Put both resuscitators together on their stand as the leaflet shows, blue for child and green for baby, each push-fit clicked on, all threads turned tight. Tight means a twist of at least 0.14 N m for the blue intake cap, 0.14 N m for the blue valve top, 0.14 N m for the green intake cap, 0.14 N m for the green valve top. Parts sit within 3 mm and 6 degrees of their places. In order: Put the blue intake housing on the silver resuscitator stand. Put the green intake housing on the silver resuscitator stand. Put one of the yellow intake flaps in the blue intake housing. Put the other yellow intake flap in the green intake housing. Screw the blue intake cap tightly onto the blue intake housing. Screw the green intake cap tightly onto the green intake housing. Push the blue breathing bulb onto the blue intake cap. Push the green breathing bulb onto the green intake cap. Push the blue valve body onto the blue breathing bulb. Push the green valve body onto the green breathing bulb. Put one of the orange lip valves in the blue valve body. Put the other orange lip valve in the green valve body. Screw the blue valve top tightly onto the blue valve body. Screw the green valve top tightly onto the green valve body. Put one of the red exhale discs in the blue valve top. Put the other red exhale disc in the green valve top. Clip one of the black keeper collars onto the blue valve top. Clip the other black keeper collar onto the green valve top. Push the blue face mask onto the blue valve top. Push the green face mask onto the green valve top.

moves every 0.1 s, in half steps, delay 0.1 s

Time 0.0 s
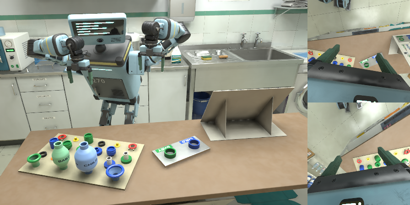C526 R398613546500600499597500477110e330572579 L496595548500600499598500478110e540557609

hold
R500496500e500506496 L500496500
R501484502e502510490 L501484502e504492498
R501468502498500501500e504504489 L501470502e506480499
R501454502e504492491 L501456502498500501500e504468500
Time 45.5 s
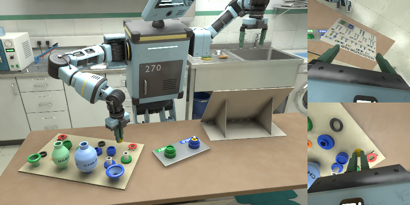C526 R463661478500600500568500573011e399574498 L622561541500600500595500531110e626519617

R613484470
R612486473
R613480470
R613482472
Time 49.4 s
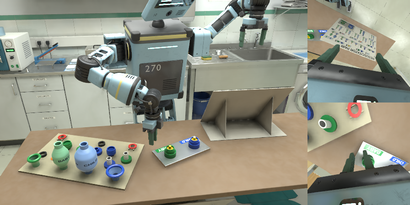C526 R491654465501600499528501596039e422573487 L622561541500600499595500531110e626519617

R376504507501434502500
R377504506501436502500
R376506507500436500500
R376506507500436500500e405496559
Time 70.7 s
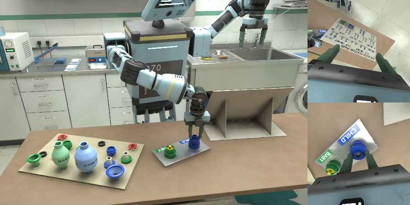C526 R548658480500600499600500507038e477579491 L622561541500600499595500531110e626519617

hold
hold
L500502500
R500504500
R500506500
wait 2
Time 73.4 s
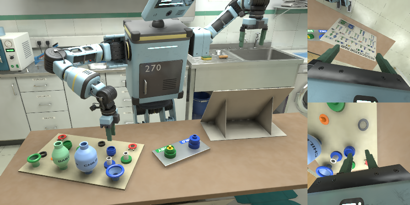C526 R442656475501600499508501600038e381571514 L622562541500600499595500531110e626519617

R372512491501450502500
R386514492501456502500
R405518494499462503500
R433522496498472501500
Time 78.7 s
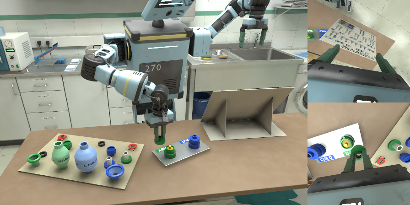C526 R510650464500600499415500447022e442573484 L622562541500600500595500531110e626519617

R536516495500480500500
R517518498
R506510499499498498500
hold
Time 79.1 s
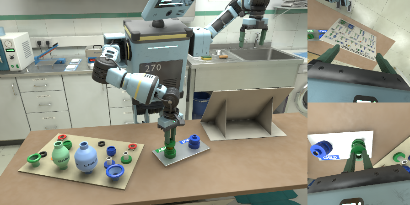C526 R518653463500600500422500437022e447575485 L622562541500600500595500531110e626519617

R498502501
hold
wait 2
R500502500
R500508500
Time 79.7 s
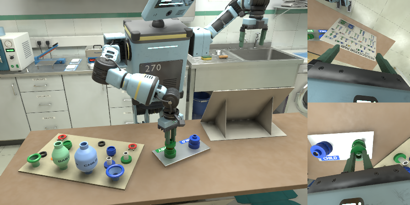C526 R517653464500600499422500437022e447575485 L622562541500600499595500531110e626519617

R500512500
R498510501
R500508500
R500508500
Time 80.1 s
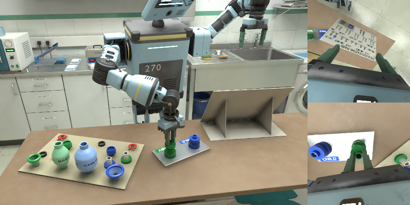C526 R517655464500600499422500437022e447577485 L622562541500600500595500531110e626519617

R500510500
R499510498
R500508500
R500506500
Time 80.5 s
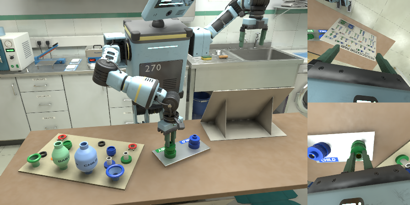C526 R517657464500600499422500437022e447578485 L622562541500600499595500531110e626519617

R500504500
hold
hold
R500508500
R500510500500508500500
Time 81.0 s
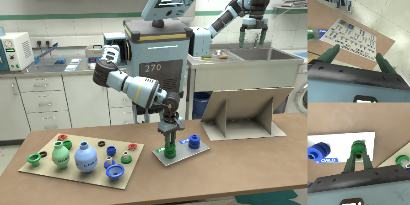C526 R517658464500600499422500437022e448578485 L622562541500600499595500531110e626519617

R500510500500548500500
R500510500500590500500e502502499
R500512500500612500500e502498499
R498512501500618500500
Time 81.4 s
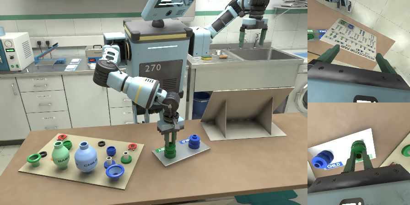C526 R517658464500600499403500476022e448578485 L622562541500600500595500531110e626519617

R498510501500616500500
R498510501500618500500e500502500
R500512500500618500500e503498501
R500512500500618500500e501500502
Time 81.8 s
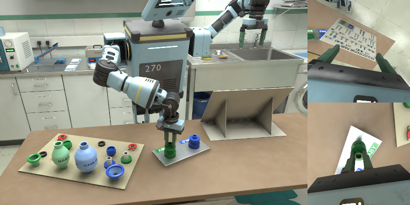C526 R517658464500600499413500549022e448578485 L622562541500600500595500531110e626519617

R498510501500618500500e500504500
R498512501500616500500e498504501
R498512501500616500500e500504500
R498510501500616500500e500502500
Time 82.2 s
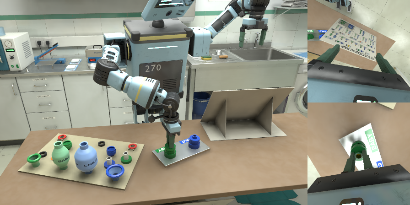C526 R517658464500600499491501600022e448577485 L622562541500600499595500531110e626519617

R498510501500618500500e500502500
R498512501500618500500e500502500
R498512501500618500500e501502502
R498510501500618500500e501504502
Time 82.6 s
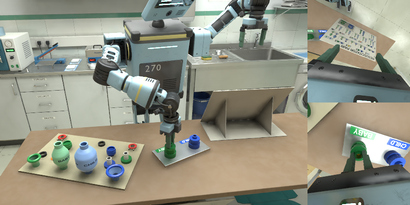C526 R517658464500600499570501572022e448577485 L622562542500600499595500531110e626519617

R500512500500618500500e501504502
R500512500500618500500e502502499
R498510501500616500500e502502499
R498510501500618500500e500502500
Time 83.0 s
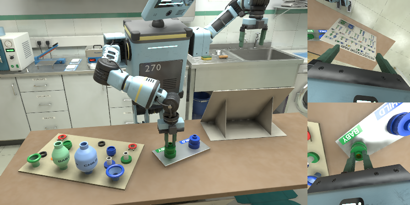C526 R517658464500600499600500494022e449576485 L622562542500600500595500531110e626519617

R498512501500618500500e501502502
R498510501500610500510e503502501
R500504500500570500500
R500498500500518500500
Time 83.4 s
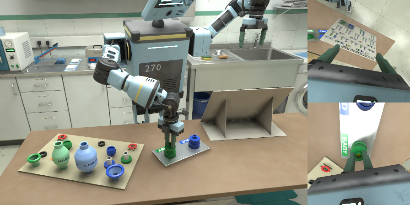C526 R517658464500600499565499424032e449576485 L622562542500600499595500531110e626519617

R498498501500456500500
R498498501500410500500
R500500500500390500500e500500500
R502500499500386500500
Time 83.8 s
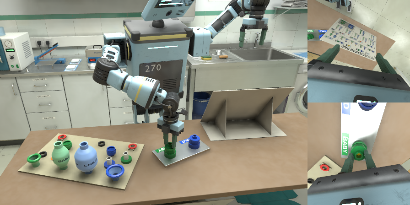C526 R517658464500600499589499455032e448576485 L622562541500600499595500531110e626519617

R502500499500386500500
R500502500500386500500e500500500
R498500501498384501500
R500500500498384501500
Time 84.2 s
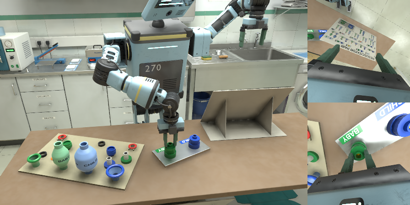C526 R517658463500600499593500537032e448576485 L622562541500600499595500531110e626519617

R500502500501384502500e500504500
R500502500501386502500
R500500500500386500500e500500500
R498500501500384500500
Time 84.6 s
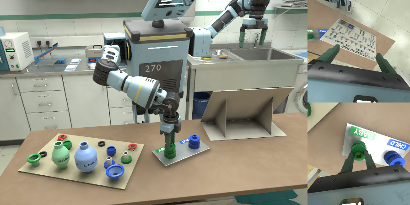C526 R517658464500600499533501595032e448577485 L622562541500600499595500531110e626519617

R500500500500384500500
R500502500501384502500e502500499
R500500500500386500500
R500500500500386500500
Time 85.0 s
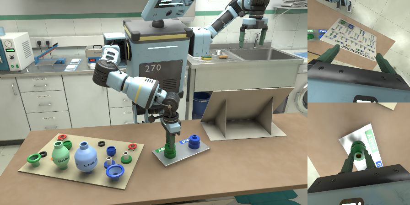C526 R517658464500600500450500586032e448578484 L622562541500600500595500531110e626519617

R500500500500386500500e501498502
R500502500500384500500
R500500500500384500500
R500502500500392500500e500502500
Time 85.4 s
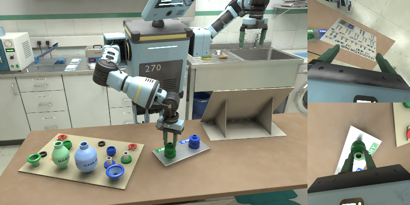C526 R517658464500600500402500519032e448578485 L622562541500600499595500531110e626519617

R500502500500424500500
R500502500500460500468
R500502500500484500500
hold
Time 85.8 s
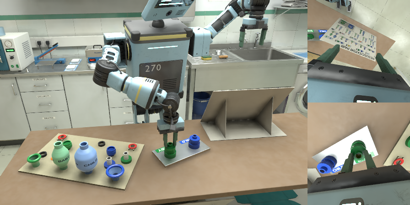C526 R517658464500600500404500471023e448578485 L622562541500600499595500531110e626519617

hold
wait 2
R500506500
R500512500500508500500
R500512500500548500500
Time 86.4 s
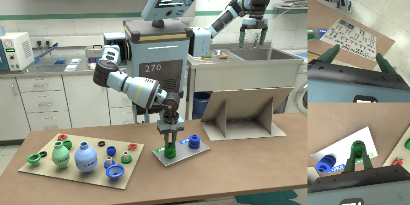C526 R517658463500600500404500471022e448578485 L622562542500600499595500531110e626519617

R500512500500592500500e500502500
R500512500500614500500
R500512500500618500500
R500512500499618498500e500502500
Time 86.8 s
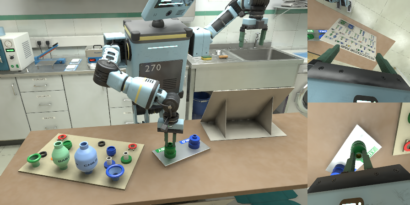C526 R517658463500600500407500536022e448579485 L622562542500600500595500531110e626519617

R498512501499618498500e502498499
R500512500500618500500e502502499
R500512500500618500500e502506499
R500512500500618500500e500504500
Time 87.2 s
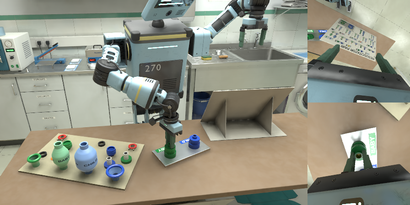C526 R517658463500600499457501590022e448578485 L622562542500600500595500531110e626519617

R498512501500618500500e501504502
R498512501500620500500e501504502
R498512501500620500500e500504500
R498512501500618500500e502504499
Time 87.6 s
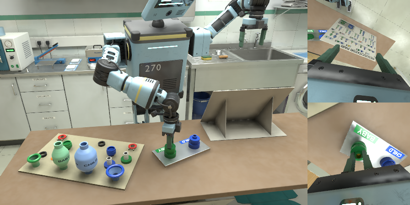C526 R517658463500600499552501586022e448578485 L622562542500600499595500531110e626519617

R498512501500616500500e502504499
R498512501500618500500e503504501
R498512501500618500500e503504501
R498512501500620500500e503504501
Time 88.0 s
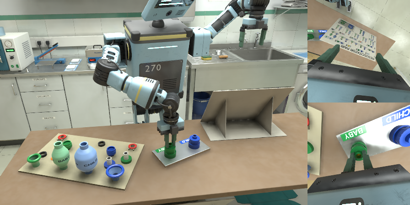C526 R517658463500600499599500516022e448577485 L622562542500600499595500531110e626519617

R498512501500618500500e502504499
R498512501500618500500e502504499
R498512501500610500510e502502499
R498506501500570500500
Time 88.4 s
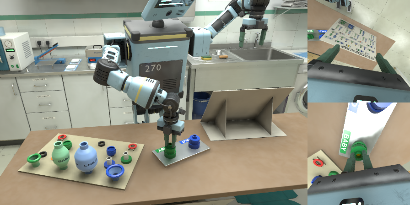C526 R517659463500600499576499436023e449577485 L622562542500600500595500531110e626519617

R500498500500520500500
R500498500500458500500
R500498500500410500500
R501500502500390500500e501500502
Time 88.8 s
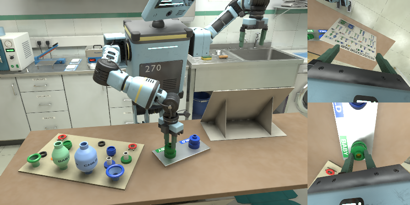C526 R517658463500600499578499438032e448577484 L622562541500600499595500531110e626519617

R500500500500386500500
R500500500500384500500
R498504501501386502500e502502499
R500500500501386502500
